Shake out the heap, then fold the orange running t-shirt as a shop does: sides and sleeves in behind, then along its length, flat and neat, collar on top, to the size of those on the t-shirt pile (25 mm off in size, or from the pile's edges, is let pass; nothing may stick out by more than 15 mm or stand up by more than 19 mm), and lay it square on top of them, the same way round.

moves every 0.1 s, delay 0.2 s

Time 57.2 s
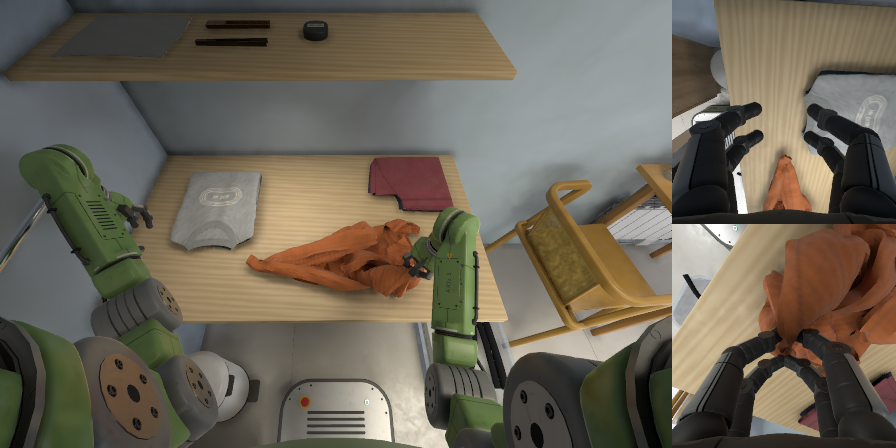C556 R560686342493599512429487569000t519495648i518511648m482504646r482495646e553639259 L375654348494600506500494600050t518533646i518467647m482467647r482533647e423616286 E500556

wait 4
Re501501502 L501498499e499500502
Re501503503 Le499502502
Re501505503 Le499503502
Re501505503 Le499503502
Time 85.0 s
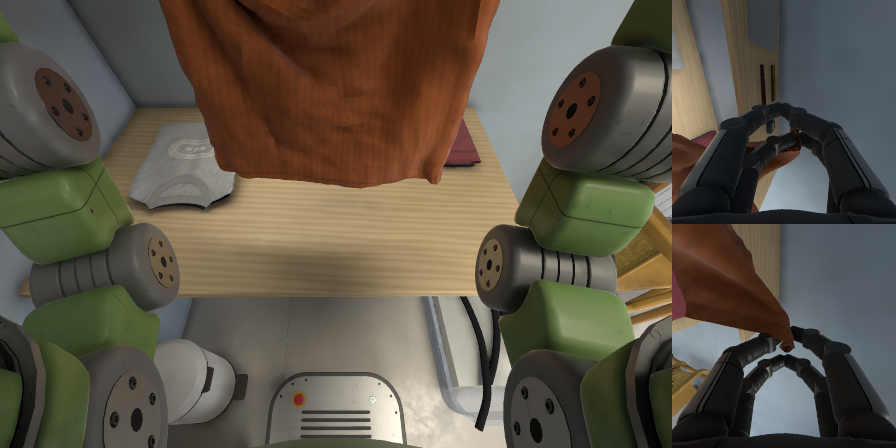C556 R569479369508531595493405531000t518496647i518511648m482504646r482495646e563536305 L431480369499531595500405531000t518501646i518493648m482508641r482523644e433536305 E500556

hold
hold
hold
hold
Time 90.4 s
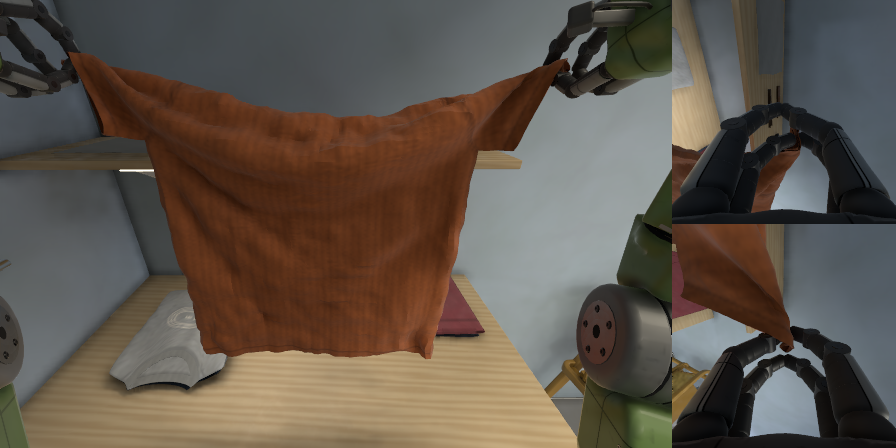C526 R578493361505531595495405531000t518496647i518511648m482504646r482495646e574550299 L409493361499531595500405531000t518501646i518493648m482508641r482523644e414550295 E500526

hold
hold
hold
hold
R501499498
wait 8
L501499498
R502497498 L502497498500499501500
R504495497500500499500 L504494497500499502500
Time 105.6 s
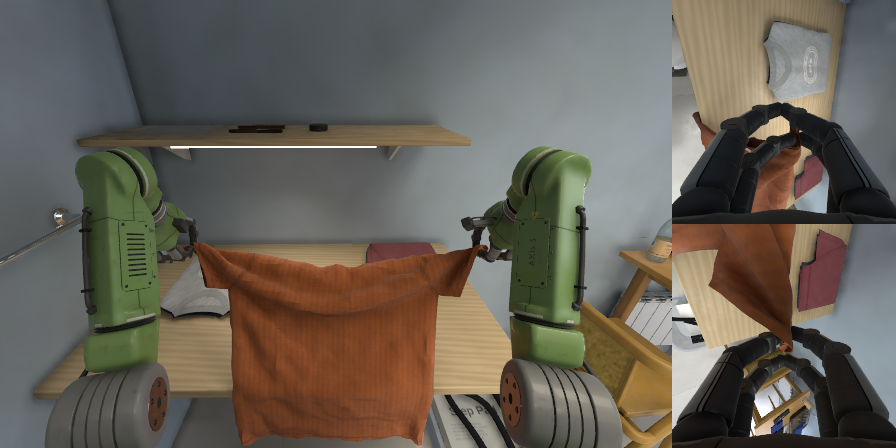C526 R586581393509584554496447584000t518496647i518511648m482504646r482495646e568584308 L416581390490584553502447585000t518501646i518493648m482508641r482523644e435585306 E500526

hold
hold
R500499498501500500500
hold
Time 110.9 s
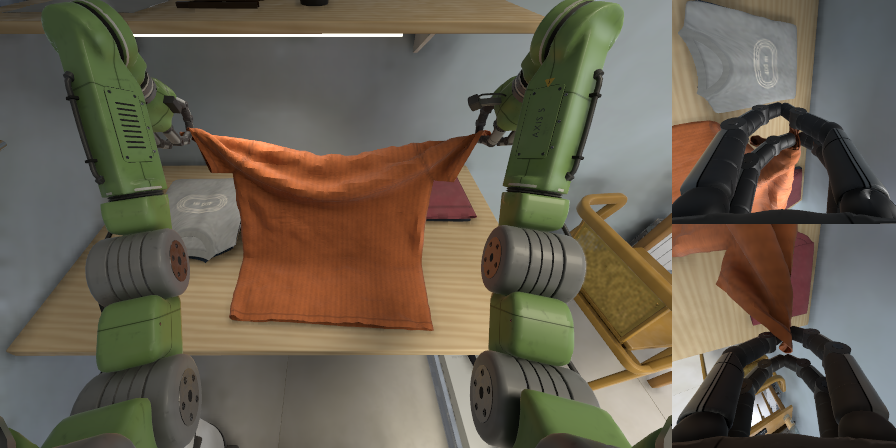C546 R586577398508585552496448585000t518496647i518511648m482504646r482495646e568579311 L416577395490585552502448585000t518501646i518493648m482508641r482523644e435580310 E500546

hold
hold
hold
hold
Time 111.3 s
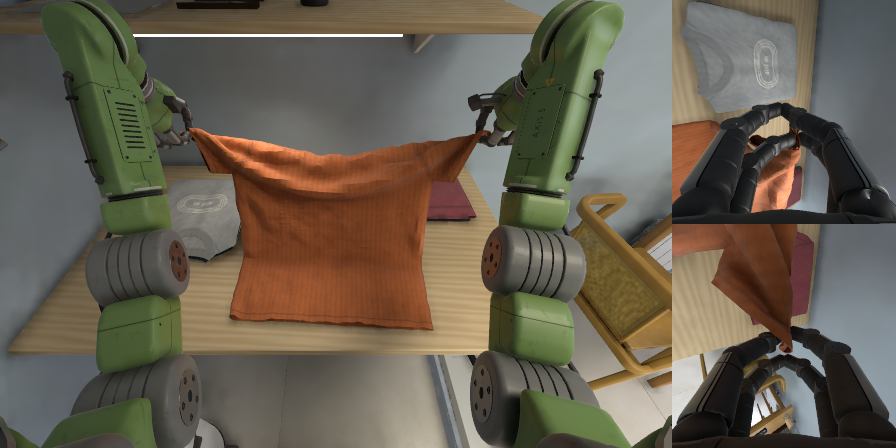C546 R586577398508585553496448585000t518496647i518511648m482504646r482495646e568579312 L416577395490585552502448585000t518501646i518493648m482508641r482523644e435580310 E500546

hold
hold
hold
hold
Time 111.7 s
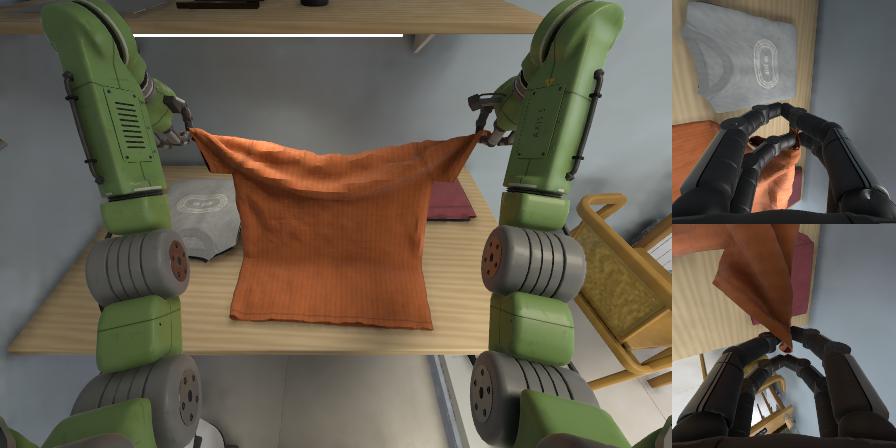C546 R586577398508585553496448585000t518496647i518511648m482504646r482495646e568579312 L416577395490585552502448585000t518501646i518493648m482508641r482523644e435580310 E500546

hold
hold
hold
hold
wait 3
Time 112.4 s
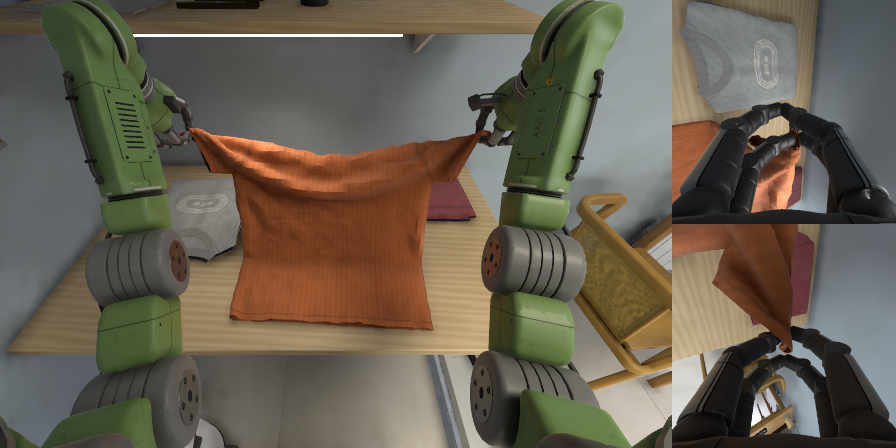C546 R586577398508585553496448585000t518496647i518511648m482504646r482495646e568579312 L416577395490585552502448585000t518501646i518493648m482508641r482523644e435580310 E500546

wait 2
R500501501 L501501502
R501504505 L501504506
R502507509499500500500 L501508510499500500500
R502510512 L501510513
R502513514499500500500 L502512515499500500500
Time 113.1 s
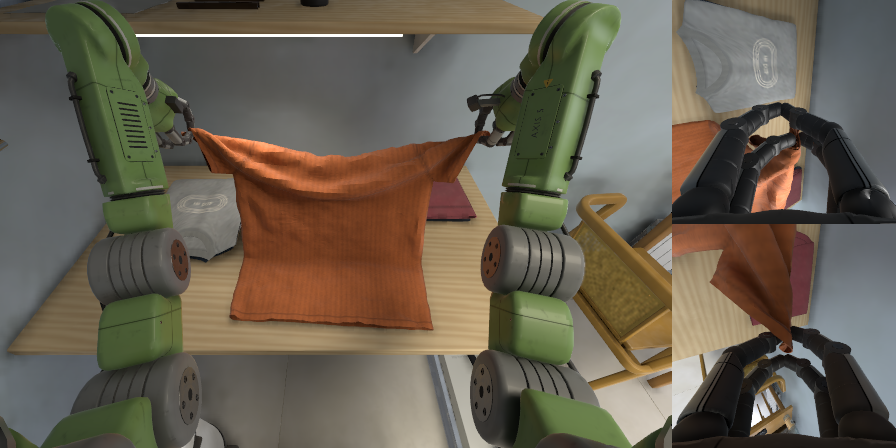C546 R586579399508585552496448585000t518496647i518511648m482504646r482495646e568579313 L416579397490585552502448585000t518501646i518493648m482508641r482523644e436580312 E500546

R503515514 L503514515499500500500
R503514512499501501500 L503515514499500500500
R503515510 L503515513499500499500
R503514508499500500500 L503515511499500499500
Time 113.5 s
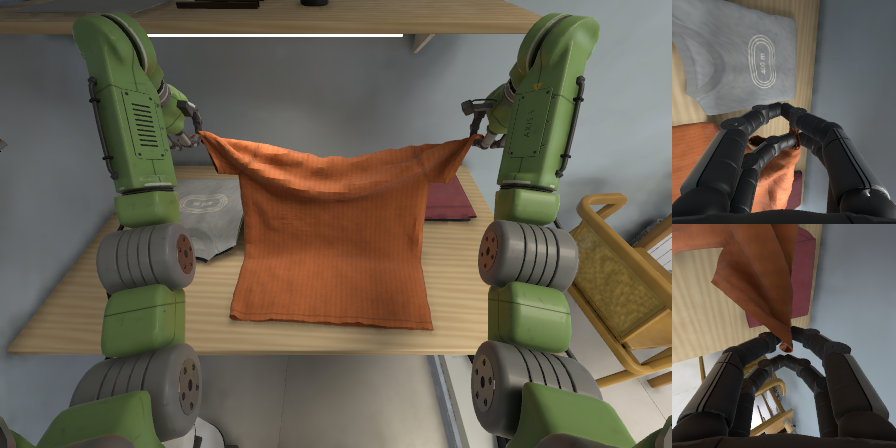C546 R587585406508586550496450586000t518496647i518511648m482504646r482495646e568580316 L417585404491586550502450587000t518501646i518493648m482508641r482523644e436581315 E500546

R502515507498500500500 L502515508499500500500r500460479
R502514506 L502515506499500500500
R501515504499500500500 L501515505499500500500
R501515502499500500500 L501514503
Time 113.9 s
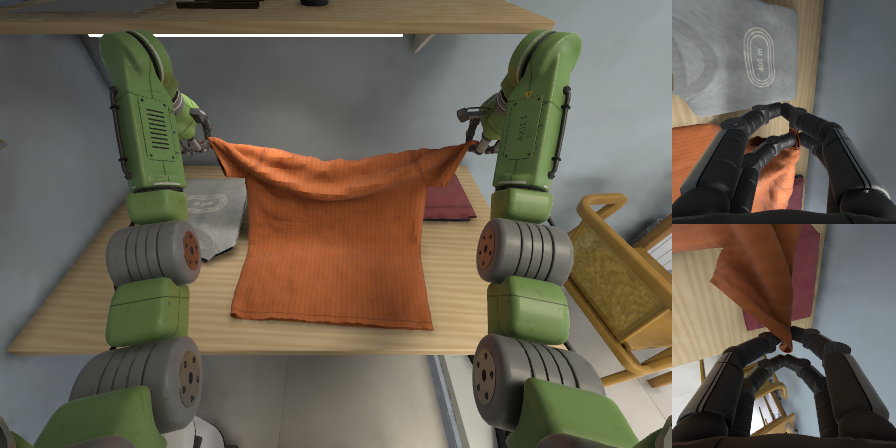C546 R588591410508587548497452588000t518496647i518511648m482504646r482495646e568581318 L418592409491587548502452588000t518501646i518493648m482508641r482523644e437583317 E500546

R501515501499500500500 L501515501499500500500
R501516499499500501500 L500515499498500499500
R501515496498500501500 L500516497
R501514493 L500515494499500500500
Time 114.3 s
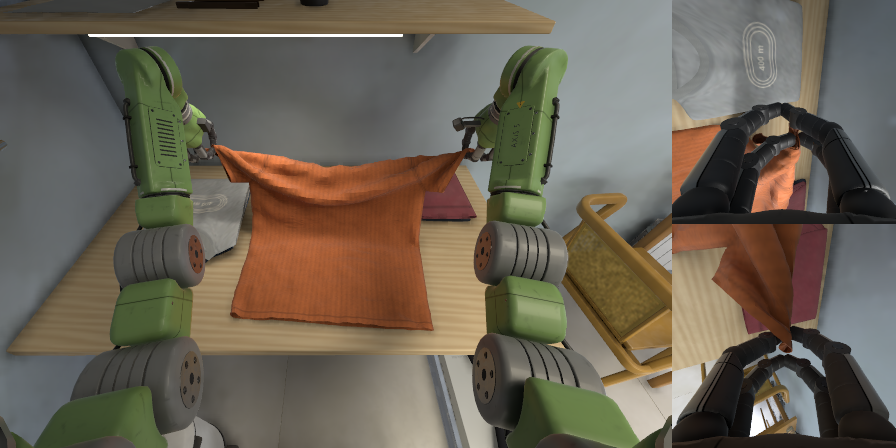C546 R588598411508588547497453588000t518496647i518511648m482504646r482495646e569585318 L419598410491588546501453588000t518501646i518493648m482508641r482523644e437586318 E500546

R501515491499500500500 L501515491498500500500
R501516488498500500500 L501515488
R501515486 L501515486498500499500
R501515485498500500500 L501515485
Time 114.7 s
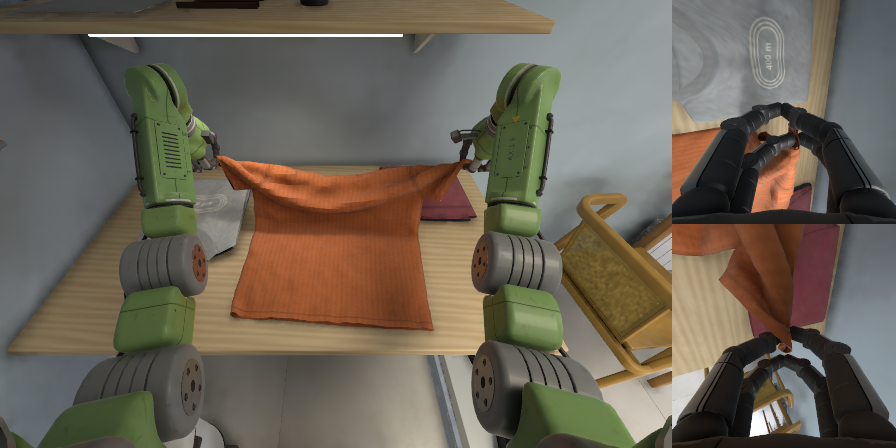C546 R589605409507589545497455589000t518496647i518511648m482504646r482495646e569590316 L419605408492589544501456590000t518501646i518493648m482508641r482523644e438591315 E500546

R501515484498501500500 L501515484498500500500
R501515484498501501500 L501515484498500500500
R501515484498500501500 L502515484
R501515484 L501515484498500500500
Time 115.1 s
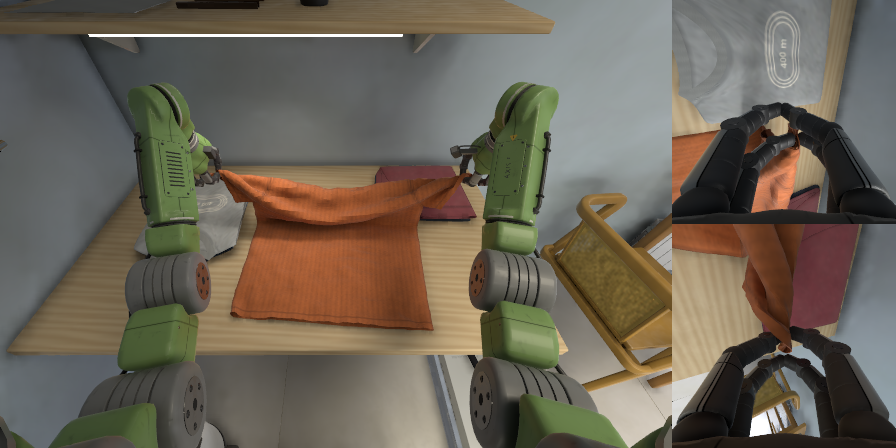C546 R589612403508590542498458591000t518496647i518511648m482504646r482495646e568597312 L419612402492590542501458591000t518501646i518493648m482508641r482523644e438598311 E500546

R501515485498500500500 L501514485498500500500
R502514485498500500500 L501515485498500499500
R501513486498500500500 L500514485498500499500
R500513485498500501500 L499515485498500500500
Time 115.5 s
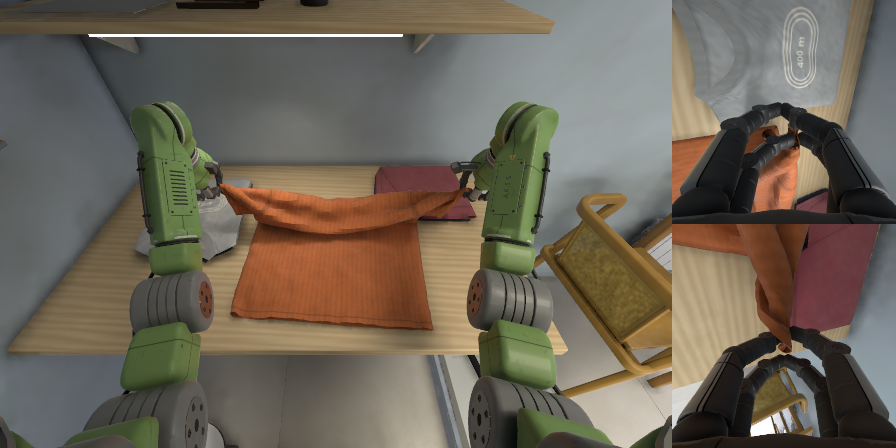C546 R590619397507591540498460591000t518496647i518511648m482504646r482495646e568603307 L420619396493591540501460591000t518501646i518493648m482508641r482523644e439604306 E500546

R500513485498500501500 L500514485498500500500
R501513484498500500500 L500514485498500499500
R500513484498500500500 L500514485498500499500
R499513484498500500500 L499514484498500500500
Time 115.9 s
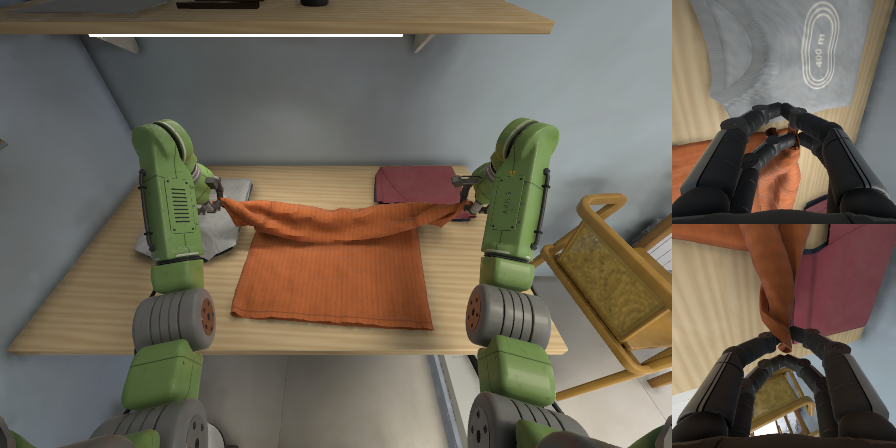C546 R590625391506592538498462592000t518496647i518511648m482504646r482495646e568608303 L420625390493592538501462592000t518501646i518493648m482508641r482523644e439609302 E500546

R500513485498500501500 L499513484498500500500
R500513485498500501500 L500513485498500500500
R499514485498500500500 L500512486498500499500
R499514486498500500500 L501511486498500499500
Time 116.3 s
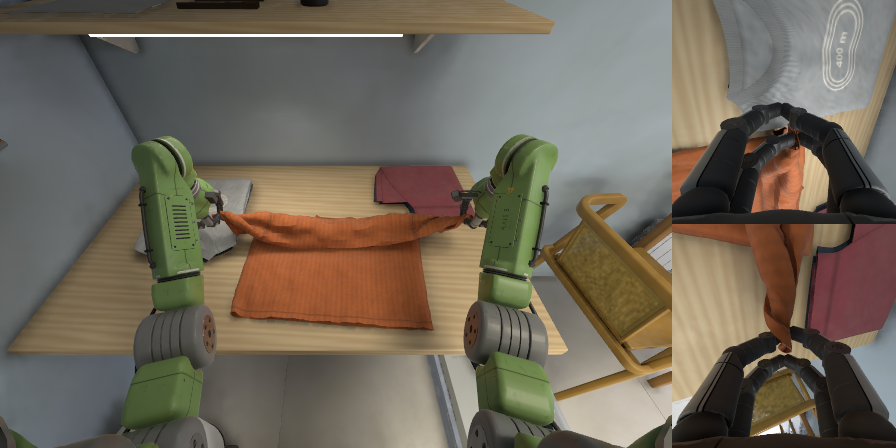C546 R590630385506593536499464593000t518496647i518511648m482504646r482495646e567612298 L420631384494593536501464593000t518501646i518493648m482508641r482523644e440614297 E500546

R499514487497500501500 L501510486497500500500
R499514488496500501500 L501510487496500500500
R499515488496500500500e497503492 L502509488496500499500e501502498
R498514489497500500500e498501495 L502508490497500499500e501502496
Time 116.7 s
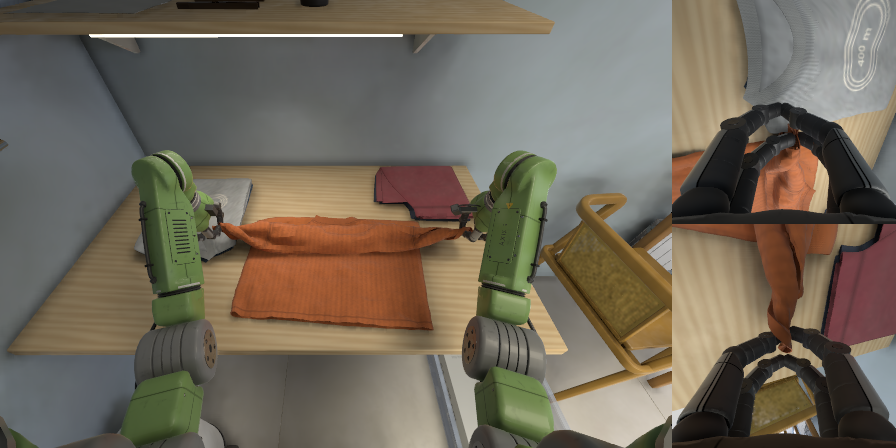C546 R590637379505594532499468595000t518496647i518511648m482504646r482495646e566616294 L420636378494594532501468595000t518501646i518493648m482508641r482523644e440616293 E500546

R497512490497500501500 L502507491497500500500
R498509493 L501504492498500500500
R499506495498500500500 L501502494
R500502497 L501501497499500499500
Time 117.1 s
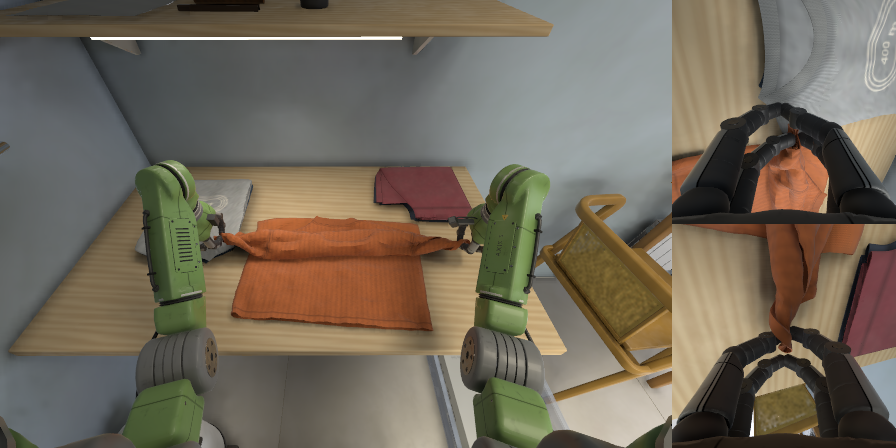C546 R589644375504596528499472596000t518496647i518511648m482504646r482495646e565619291 L421641374495596528501472596000t518501646i518493648m482508641r482523644e441618291 E500546

hold
hold
hold
hold
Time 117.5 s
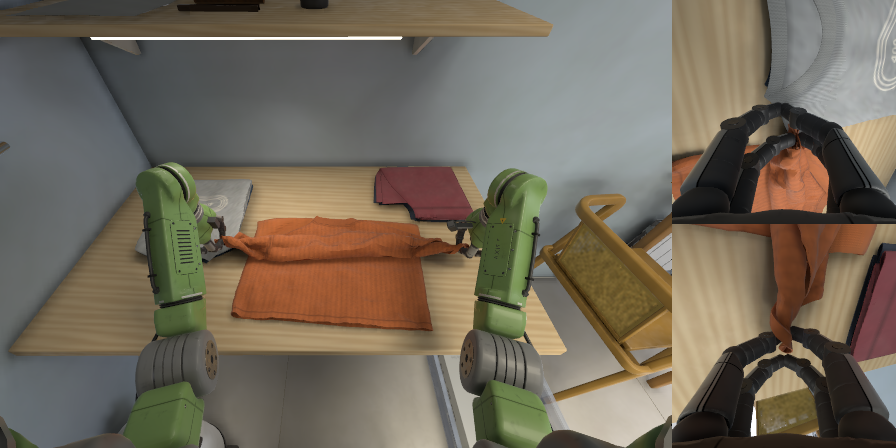C546 R589645374505596527499473596000t518496647i518511648m482504646r482495646e565618291 L421641373496596527500473596000t518501646i518493648m482508641r482523644e441618291 E500546

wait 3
R500500501501500500500 L499499501
R500500503 L499499503
R500500506501500500500 L500500506501500501500
R500500508501500500500 L500500508502500501500
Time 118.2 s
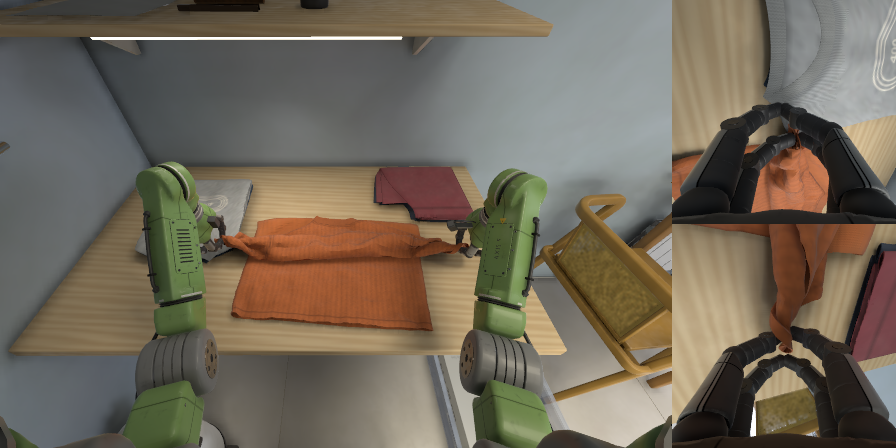C546 R589645375505596527499473596000t518496647i518511648m482504646r482495646e565619291 L421641374496596527500473596000t518501646i518493648m482508641r482523644e441618292 E500546

R500500510502500500500 L500499510
R500501511 L499499511502500500500
R500501511502500499500 L499499511502500500500
R500500511503500499500 L499500511502500500500
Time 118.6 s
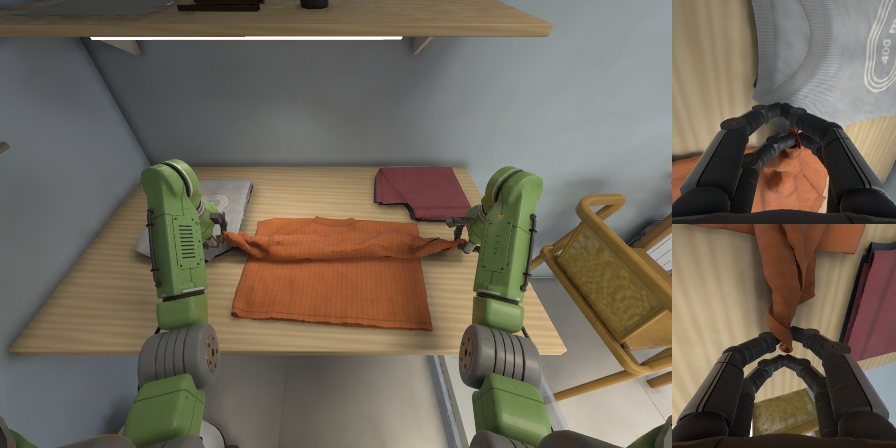C546 R589645379505596529499471596000t518496647i518511648m482504646r482495646e566618294 L421641379495595529501471596000t518501646i518493648m482508641r482523644e440617294 E500546

R500500511 L500499512502500500500
R500500512502500500500 L500499512502500501500
R500501512502500500500 L500499511502500501500
R501500512503500500500 L500499511502500500500
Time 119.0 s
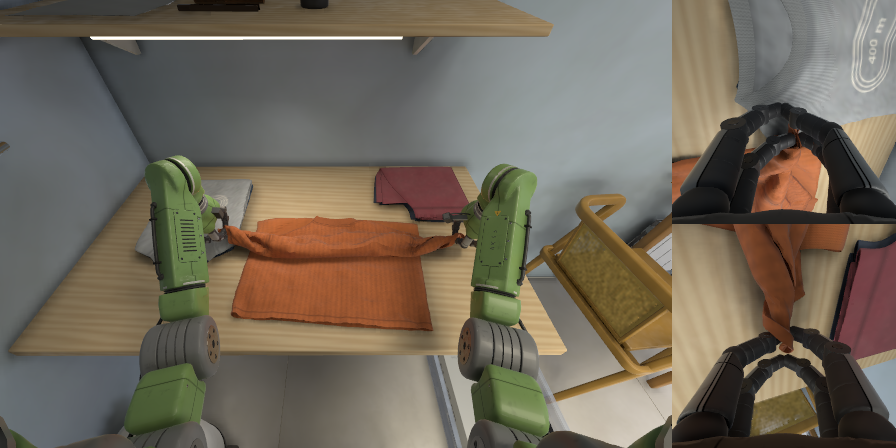C546 R589646385505595532499468595000t518496647i518511648m482504646r482495646e566618297 L421641384494595531501469595000t518501646i518493648m482508641r482523644e440617297 E500546

R500500511 L499500511502500500500
R500500511502500500500 L499499512503500501500
R500501512502500499500 L500499512
R500501511502501499500 L500499511502500500500
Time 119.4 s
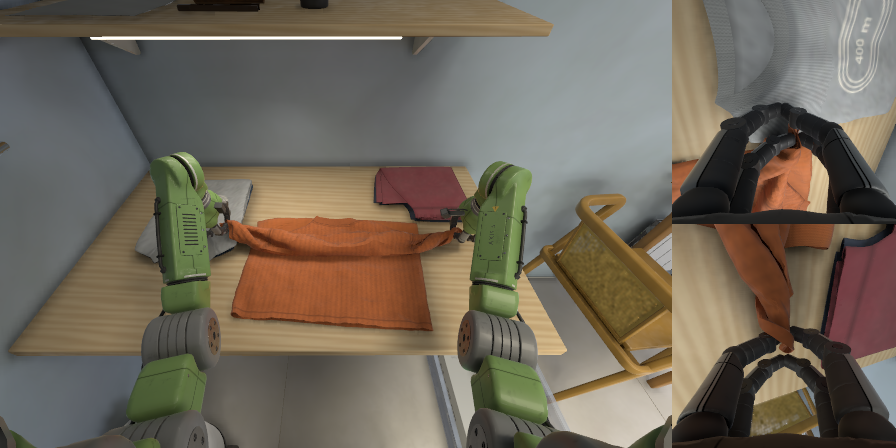C546 R589646390505594534498466594000t518496647i518511648m482504646r482495646e566617300 L420642389494594534501466594000t518501646i518493648m482508641r482523644e440616300 E500546

R500500510502500500500 L499499510502500500500
R501500508502500500500 L499500508
R501499506 L500499506
R500500504501500500500 L500499504501500500500
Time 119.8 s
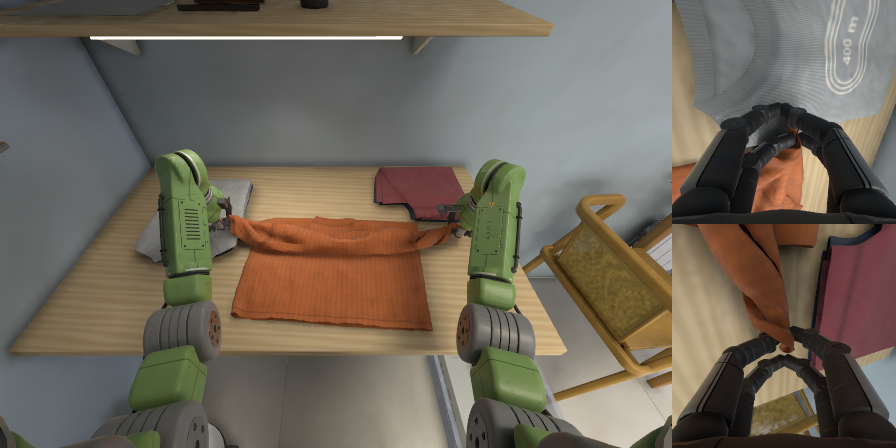C546 R589647395506593537498463593000t518496647i518511648m482504646r482495646e567616302 L420641394493593536501464593000t518501646i518493648m482508641r482523644e440614303 E500546

hold
hold
hold
hold
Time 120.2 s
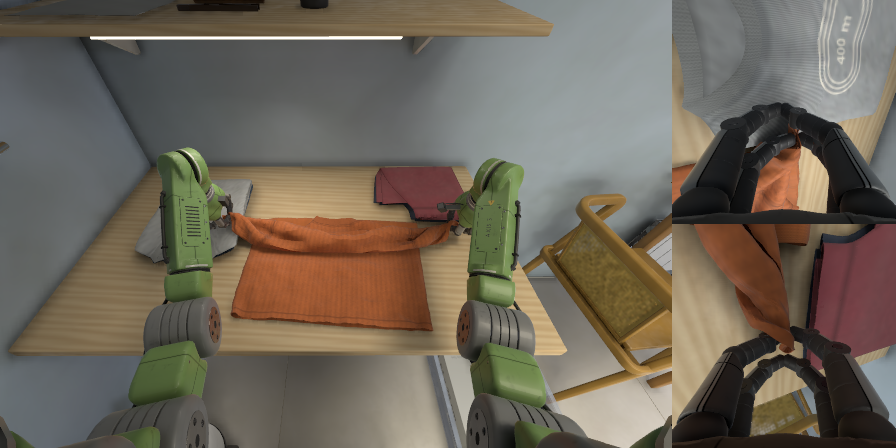C546 R589647396506593537498463593000t518496647i518511648m482504646r482495646e567616303 L420641396493593537501463593000t518501646i518493648m482508641r482523644e440614303 E500546

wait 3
R500499497 L500499497
R500499494499500500500 L500500494
R500499490 L500500490499500500500
R499499488498500500500 L500500487498500500500
R499500485497500501500 L500499485497499500500
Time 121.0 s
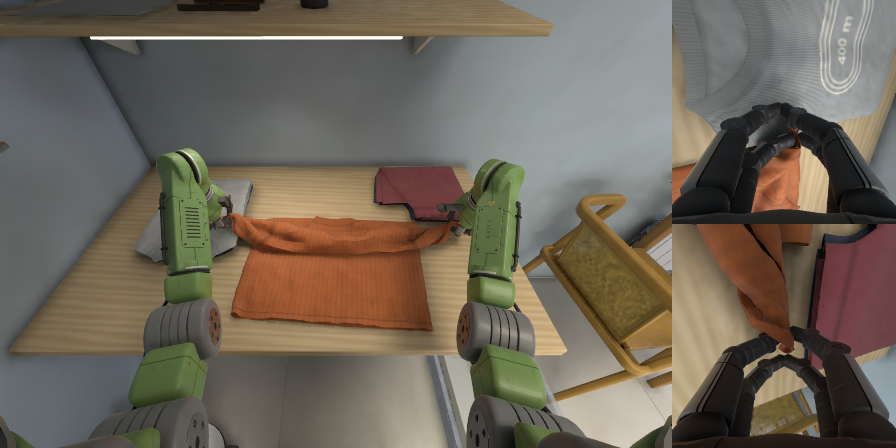C546 R589647395506593537498463593000t518496647i518511648m482504646r482495646e566616301 L420642394493593537501463593000t518501646i518493648m482508641r482523644e440615302 E500546

R500499484497500501500 L500499484497499499500
R500501483497500501500 L500500483497500499500
R499500483497500500500 L501501483497500500500
R499500483497500500500 L501500483497500500500
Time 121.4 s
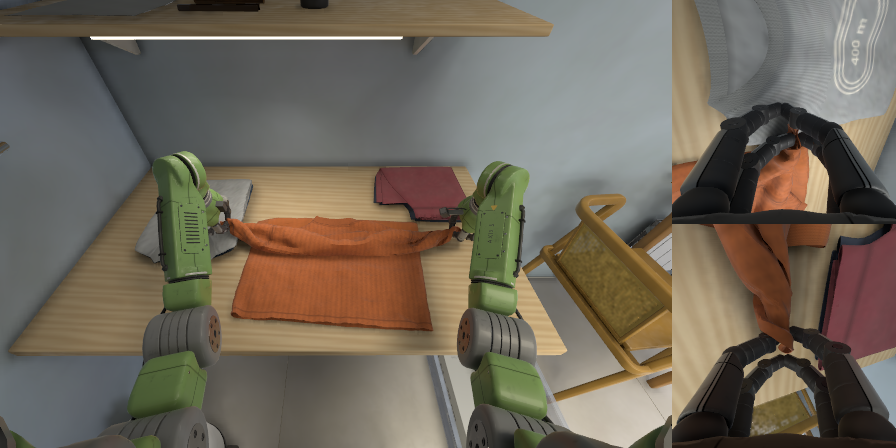C546 R589647389505594533499467594000t518496647i518511648m482504646r482495646e566618299 L420642388494594533500467594000t518501646i518493648m482508641r482523644e440616299 E500546

R499499483497500500500 L501500483497500499500
R499499483497500501500 L500500483497500499500
R500500483496500501500 L500500483497500499500
R500500483496500501500 L500499483497500499500
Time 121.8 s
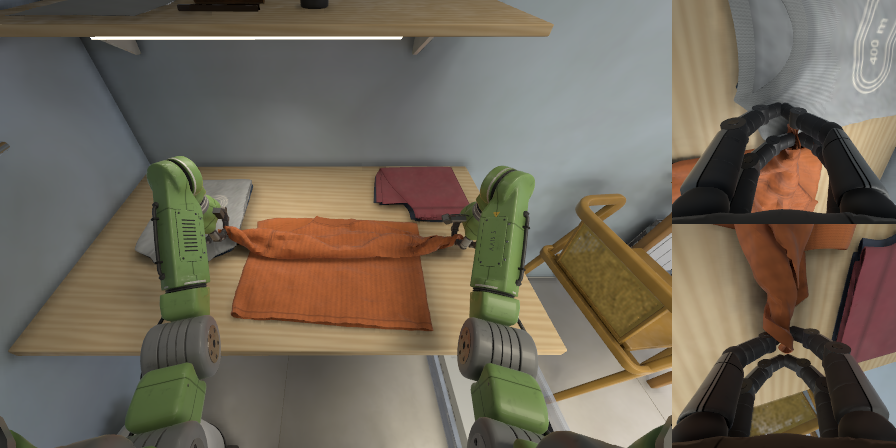C546 R589647382505595530499470595000t518496647i518511648m482504646r482495646e566619295 L421642381494595530500470595000t518501646i518493648m482508641r482523644e440617295 E500546

R500500483497500500500 L500500483496500500500
R500500483497501500500 L500500483496500500500
R499499483497501501500 L501500483497500499500
R499499485497500501500 L500500484498500499500
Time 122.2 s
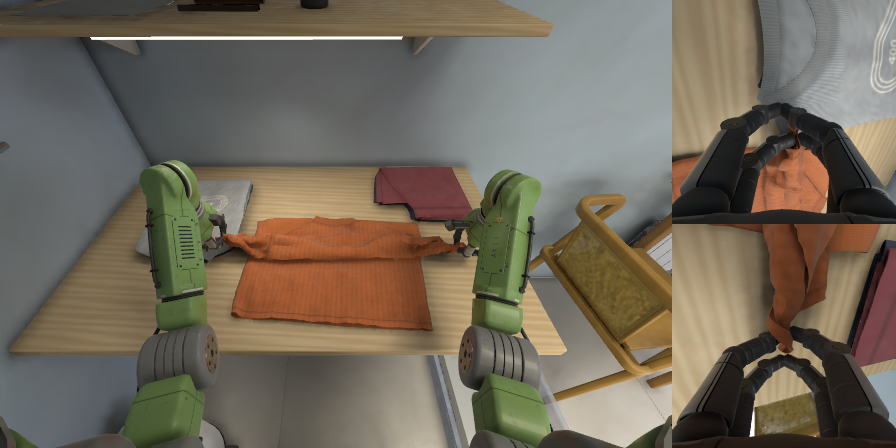C546 R589648375504597526499475597000t518496647i518511648m482504646r482495646e565620292 L421642374495597525500475597000t518501646i518493648m482508641r482523644e441617292 E500546

R500500487497500500500 L500500486498500500500
R500500490498500500500 L500500490498500500500
R500500492 L501500493498500500500
R499500495499500500500
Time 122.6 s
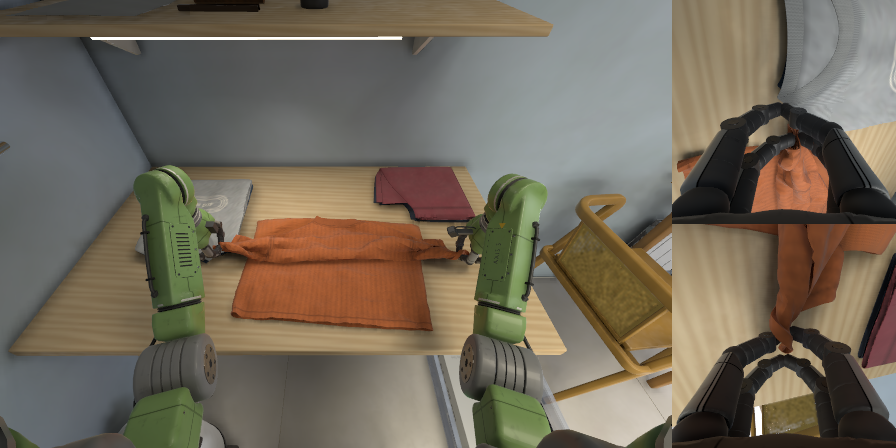C546 R589648369504598522500478598000t518496647i518511648m482504646r482495646e565620289 L421642368496597523500477597000t518501646i518493648m482508641r482523644e441618288 E500546

hold
R500499500 L500499499
hold
hold
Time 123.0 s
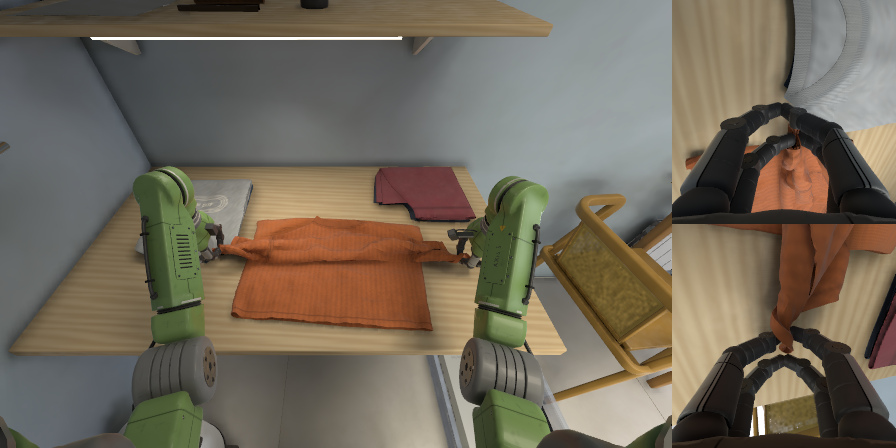C546 R588648368504598521500479598000t518496647i518511648m482504646r482495646e565620288 L421643367496598521500479598000t518501646i518493648m482508641r482523644e441617288 E500546

hold
Rt501535474i500449459m500457463r500543463 Lt500467476i500548460m500532471r500461480
Rt501519486i500465477m500473480r500527480 Lt500483488i500532478m500515487r500473490
Rt501492497i500497494m500504496r500496496 Lt500511498i500500495m500484502r500493500
Rt501477499i500517498m500523500r500477500 Lt500521500i500480499m500465505r500506503
Rt500475501i500521500m500524502r500476502 Lt500524501i500477501m500463505r500509503
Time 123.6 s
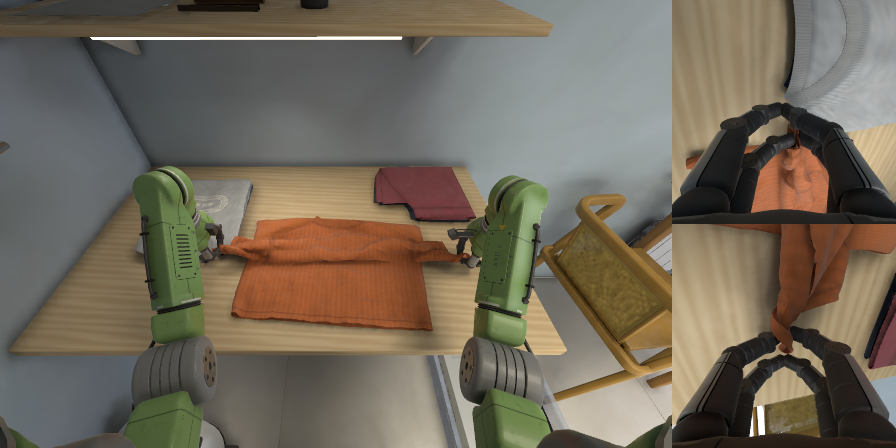C546 R589648368504598521500479598001t518493646i518510647m482505645r482495645e565620288 L421642367496598521500479598000t518504646i518494646m482504642r482521644e441617288 E500546

Rt500480502i500521502m500520503r500480503 Li500480502m500472503r500511502
Rt500493501i500509501r500491501 Lt500509500m500489500r500505500
Rt500501500i500502500 Lm500499500r500501500
Rt500502500
